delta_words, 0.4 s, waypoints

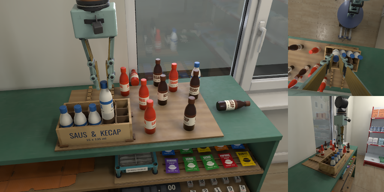R -142 392 689, 0 100 1, -99 0 -10, 24. Base. Camera 647, -1 55 84, 100 2 0

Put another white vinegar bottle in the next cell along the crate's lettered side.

R left 1 down 48 away 1 close 24 B500500500
